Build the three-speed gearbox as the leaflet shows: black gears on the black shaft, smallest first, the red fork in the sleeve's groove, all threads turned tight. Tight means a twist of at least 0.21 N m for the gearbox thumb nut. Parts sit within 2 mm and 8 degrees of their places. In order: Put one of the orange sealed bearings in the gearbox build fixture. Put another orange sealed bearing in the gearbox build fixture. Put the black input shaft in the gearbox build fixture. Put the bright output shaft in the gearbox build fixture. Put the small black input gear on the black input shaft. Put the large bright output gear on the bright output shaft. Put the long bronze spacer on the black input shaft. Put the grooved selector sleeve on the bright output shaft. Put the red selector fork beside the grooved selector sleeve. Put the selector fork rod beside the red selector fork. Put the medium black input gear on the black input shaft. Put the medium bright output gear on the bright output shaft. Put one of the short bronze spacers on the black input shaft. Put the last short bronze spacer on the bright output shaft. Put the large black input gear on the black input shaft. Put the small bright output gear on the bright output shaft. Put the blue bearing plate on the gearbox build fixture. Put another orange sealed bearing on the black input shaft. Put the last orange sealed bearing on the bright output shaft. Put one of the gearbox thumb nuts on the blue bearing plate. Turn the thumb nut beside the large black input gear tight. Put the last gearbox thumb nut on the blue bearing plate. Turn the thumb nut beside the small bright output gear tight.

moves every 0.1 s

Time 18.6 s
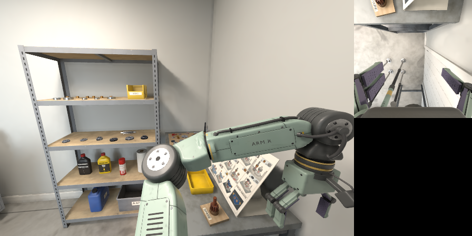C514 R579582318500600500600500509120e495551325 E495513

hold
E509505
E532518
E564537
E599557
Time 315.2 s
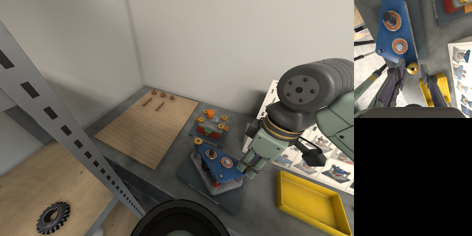C545 R553588293500600500566500575035e580551210 E503544

R500500500500442500500e499498499
R500500500500442500500e501501501
R500500500500442500500e501501500
R500500500501442500500e501502500
R500500500501443500500e499500499
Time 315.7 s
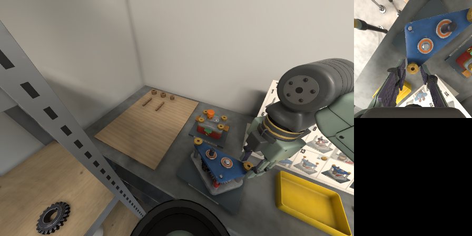C545 R553588293500600500469500595035e580551210 E503544

R500500500500443500500e498497499
R500500500500443500500e499498500
R500500500500443500500e502503502
R500500500500442500500e504506503
R500500500500442500500e510517510
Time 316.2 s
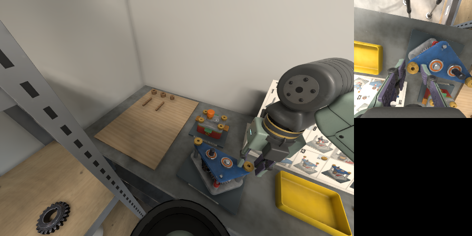C545 R553588293500600500403500522035e581552211 E503544

R500499500500447500465e515526515
R500500500500467500500
R500501500500494500500
R500500500500523500500e492485491
R500500500500545500500e483470483
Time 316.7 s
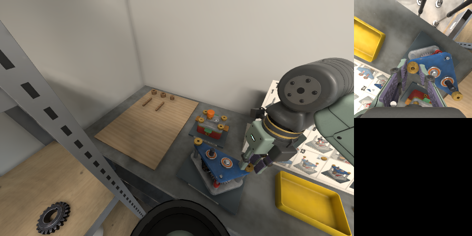C545 R553588293499600500400499505026e584557213 E503544

R500500500500556500500e479464481
R500500500500559500500e483473487
R500500500499558500500e493488495
R500500500499558500500e498496499
R500500500500557500500e499498500
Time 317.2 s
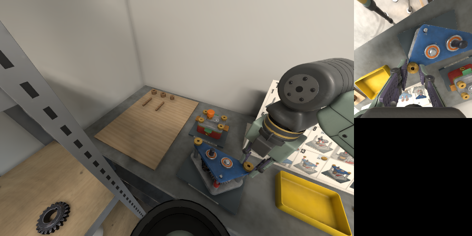C545 R553588293499600500454499589026e577547208 E503544

R499500500500557500500e501500501
R499500500500557500500e500500501
R499500500500559500500e501501501
R499500500500558500500e500500501
R499500500500557500500e501501501
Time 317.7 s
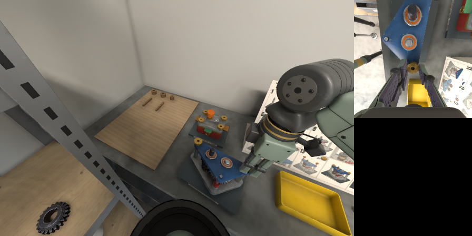C545 R553588293500600500552499585026e577547208 E503544

R499500500500557500500e500500501
R499500500500557501500e500499500
R499500500500559501500e501501501
R499500501500558500500e500499501
R499500501500558500500e501501501
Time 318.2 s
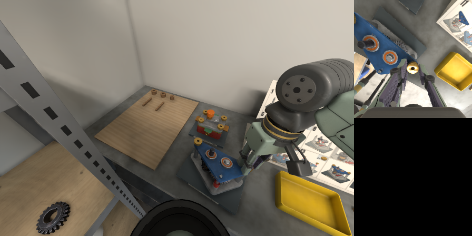C545 R553588293501600500600499500026e577546208 E503544

R499500501500558500500e501501500
R500500501501558500500e501502501
R500500501501557500500e500500500
R500500501500558500500e500499499
R500500501500557500500e500499500
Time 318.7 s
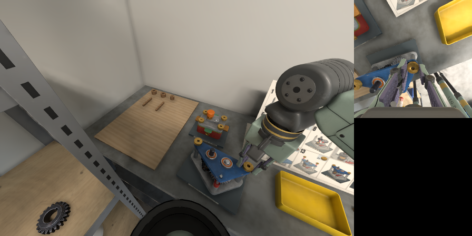C545 R553588293500600499552499414026e577546208 E503544

R500500501501558500500e500500500
R500500501501559500500e500500499
R500499501500558500500e501501500
R500499501500557500500e500500500
R500499500500558500500e501502500
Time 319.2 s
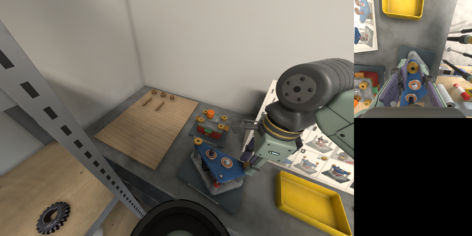C545 R553588293500600499453499412026e577546208 E503544

R500499500500554500500e499499499
R500499500500535500500
hold
R500499500500502500500
hold
R500500500500500500510
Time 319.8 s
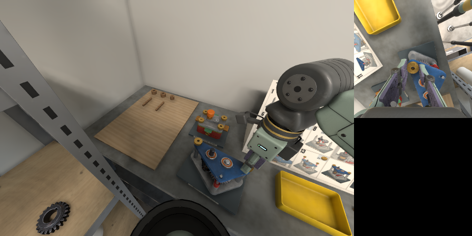C545 R553588293500600500421499439026e577545208 E503544

R500501500500498500509
R500502500500493500500
R500502500500474500500e504506502
R500501500500454500500e509514506
R500500500500444500500e508512506
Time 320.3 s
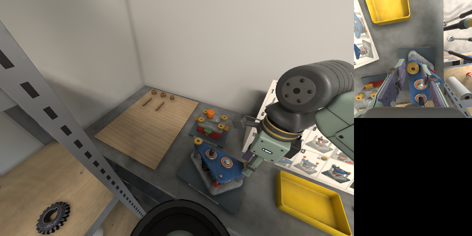C545 R553588293500600500447500415035e579548209 E503544

R500500500500442500500e505508504
R500500500500442500500e504506503
R500500500500442500500e502503501
R500500500500442500500e501501500
R500500500500441500500e499498499
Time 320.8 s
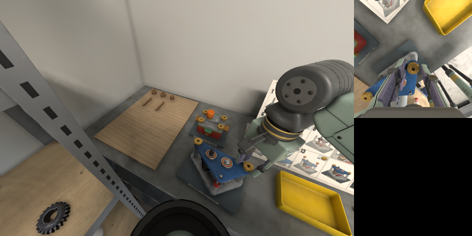C545 R553589293500600500545500411035e580551210 E503544

R500500500500441500500e499498498
R500500500500442500500e499499499
R500500500500443500500e499499498
R500500500500443500500e501502500
R500500500500442500500e500500499
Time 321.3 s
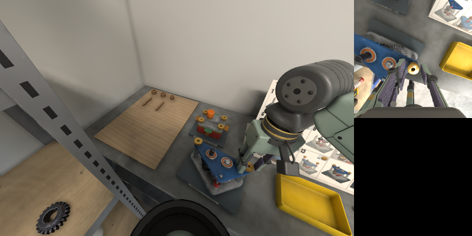C545 R553588293500600500600500495035e580551210 E503544

R500500500500442500500e500500500
R500500500500442500500e500499499
R500500500500442500500e499498499
R500500500500443500500e499499499
R500500500500441500500e502504501
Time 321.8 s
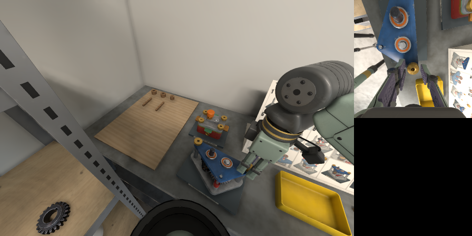C545 R553589293500600500555500583035e580551210 E503544

R500499500500441500500e502503501
R500500500500441500500e501501500
R500500500500442500500e499498499
R500500500500441500500e499498499
R500500500500443500500e499499499
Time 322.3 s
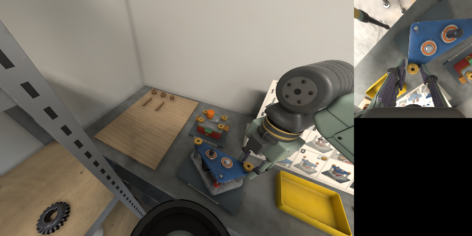C545 R553588293500600500456500590035e580551210 E503544

R500500500500442500500e499498499
R500500500500441500500e501501500
R500500500500446500465e501501501
R500500500500468500500
R500500500500493500500e498497498
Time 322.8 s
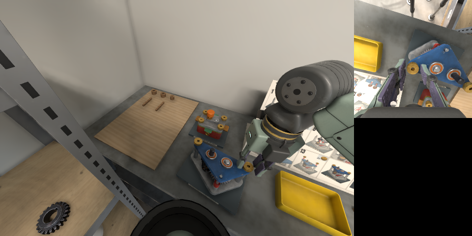C545 R553589293500600500402500521032e581552210 E503544

R500500500500522500500
R500500500500543500500e489483491
R500500500500552500500e492488494
R500500500500555500500e496494497
R500500500500554500500e500500500
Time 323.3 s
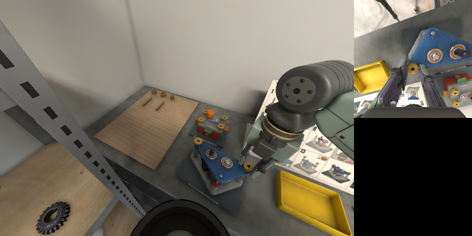C545 R553588293500600500438500578026e577546208 E503544

R500500500500554500500e502503501
R500500500500555500500e501502500
R500500500500554500500e499499499
R499500500500556500500e499498499
R499500500500555500500e501501500
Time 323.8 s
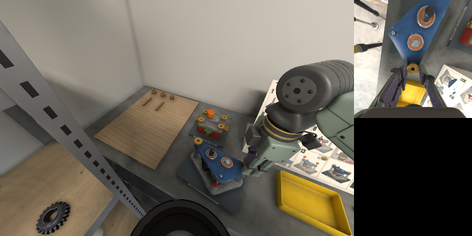C545 R553588293500600500530500595026e577546208 E503544

R499500500500554500500e501501501
R499500500500554500500e501501500
R499500500500554500500e499498499
R499500500500555500500e499498500
R499500500500555500500e501502501
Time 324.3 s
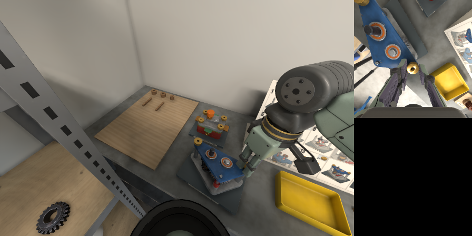C545 R553589293500600500596500529026e577546208 E503544

R500500500500554500500e502502501
R500500500500554500500e500500500
R500500501500554500500e499498499
R500500501500555500500e499498500
R500500501500554500500e502502501
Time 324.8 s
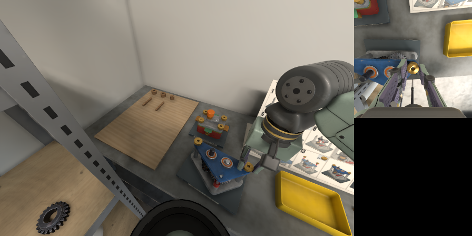C545 R553589293500600500578500437026e577546208 E503544

R500500501500555500500e502502501
R500499501500553500500e501501501
R500499501500546499500e500499500
R500499500500537499500e500500501
R500499500500532500500e501501501
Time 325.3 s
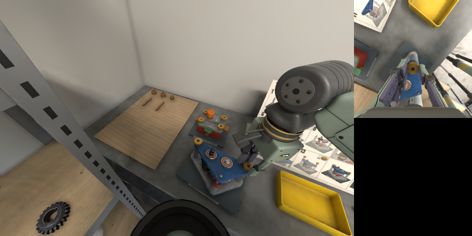C545 R553589293500600500503500400026e577547208 E503544

R500499500500529500500e500500500
R500499501500520500500
hold
hold
hold
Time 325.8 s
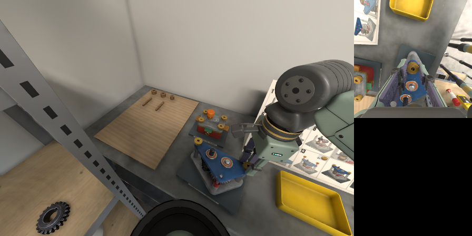C545 R553588293500600499476499403026e577546208 E503544

R500499500500505500500
R500499500500509500500e501501500
R500500500500508500500
hold
hold
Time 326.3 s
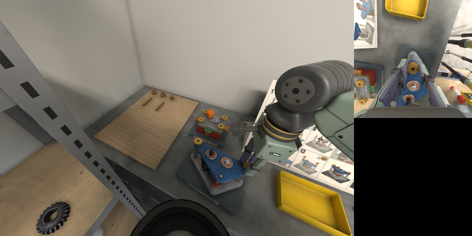C545 R553589293500600499468499405026e578547208 E503544

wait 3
R500501500
hold
R500502500
hold
hold
R500502500500505500500
R500502500500509500500
R500502500500508500500
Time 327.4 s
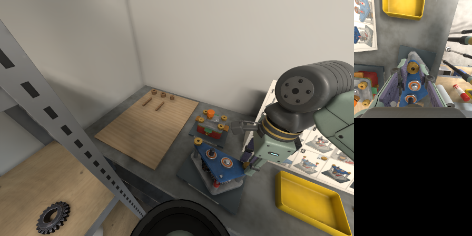C545 R553589293500600500461500408026e577546208 E503544

hold
R500502500500502500500
hold
R500500500500500500500
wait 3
R500500500500500500510
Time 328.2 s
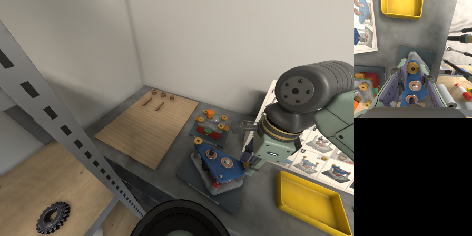C545 R553589293500600500460500408026e577545207 E503544

R500500500500500500507
hold
hold
hold
R500495500500501500500e503504503
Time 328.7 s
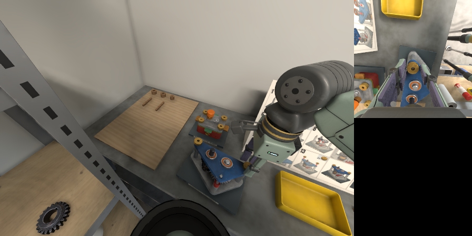C545 R553589293500600500460500408033e577545207 E503544

R500488500e504503505
R500475501500499500500
R499463501500497500500e503494511
R489463503500496500500e506495519
R478473506500496500490e509496526
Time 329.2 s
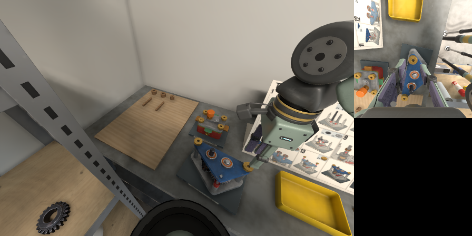C545 R552575293500600500462500407033e579544213 E503544

R470491508500495500500e508496526
R468509509500495500500
R477524506499496500500
R489530503500496501500
R497527501
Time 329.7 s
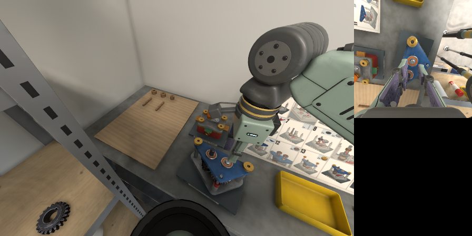C545 R540580297500600500470500405023e582544221 E503544

R500518500
R500508500500499500500
R500503500
R500501500
hold
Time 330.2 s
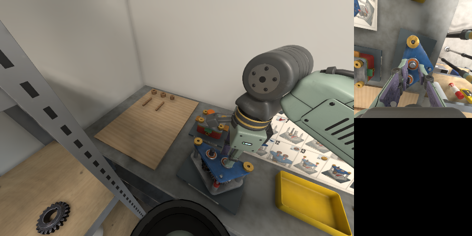C545 R539585297500600500472500404023e583547221 E503544

hold
R500504500
R500510500
R500513500
R500513500
R500511500
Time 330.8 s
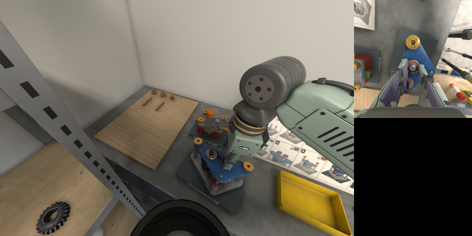C545 R539589297500600500472500404023e584549221 E503544

R501511500
R501512500
hold
hold
R501503500
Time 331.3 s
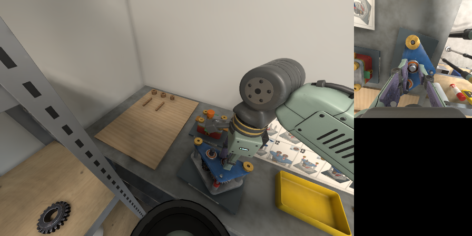C545 R539589297500600501472501404023e584550221 E503544

R501492500
R500473500499498500500
R498456501500495500500
R489458507500492499500
R479473514500491500500e504489537
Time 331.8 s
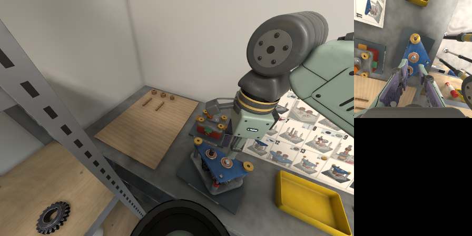C545 R537574299500600500479500402023e583544225 E503544

R475496517500491500500e507498541
R477514515500492500500e506502532
R486520509500495500500e501499513
R494516503500497500500e499498500
R500509500e499498495
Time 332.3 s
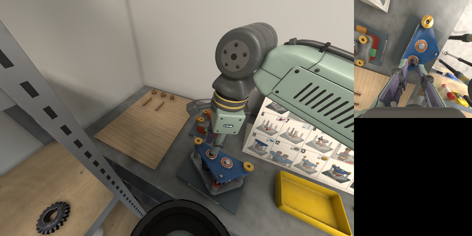C545 R529580304501600500489500401023e584542237 E503544

hold
hold
hold
R500506500
R500512500
R500518501
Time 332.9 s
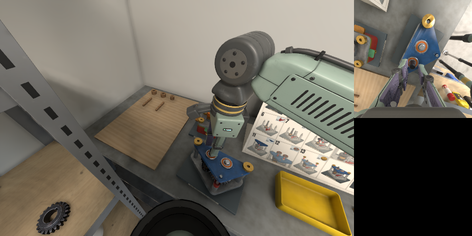C545 R529583304500600500489500401023e585544236 E503544

R500520501
R500518500
R500514500
R500511500
R500512500
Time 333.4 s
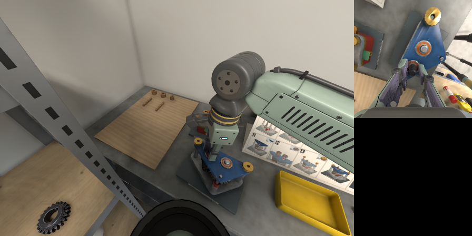C545 R529590304500600500489500401023e586547237 E503544

R500512500
hold
hold
R500505500499498500500
R500496500499497500500
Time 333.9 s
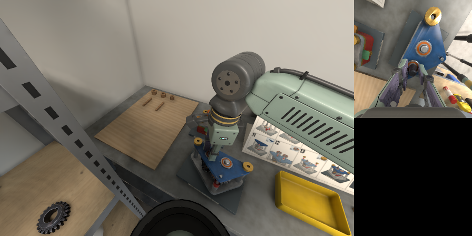C545 R529589304500600500491500400023e586547236 E503544

R499481500500494500500
R496466499500492500540
R483466498500490500540
R468472498500488500540e495486530
R458477497500487500540e496492547
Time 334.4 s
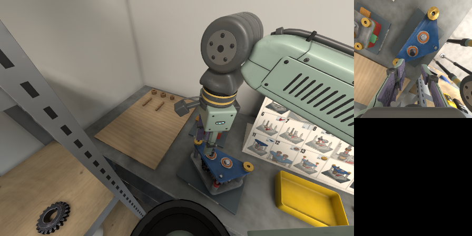C545 R520575303500600501507501400041e584541243 E503544

R455478496500487500540e494493554
R459480495499489500540e490491551
R466484496499492500540e488489538
R476488497500495501536
R485493499500497501500
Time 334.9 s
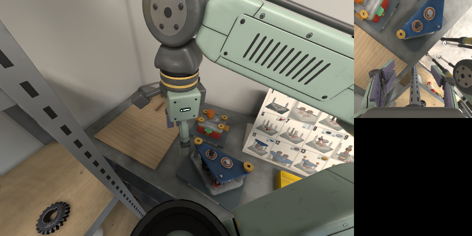C545 R503566301500600500522500403086e580536264 E503544

R493497499
hold
hold
hold
hold
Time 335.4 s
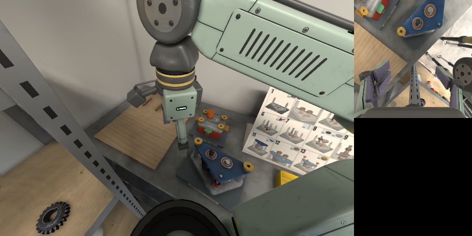C545 R502566301500600500523500403099e579535265 E503544

hold
hold
hold
hold
hold
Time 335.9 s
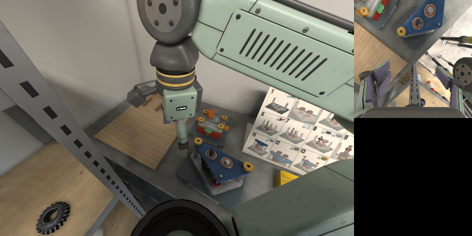C545 R502566301500600500523500403099e579535265 E503544

done
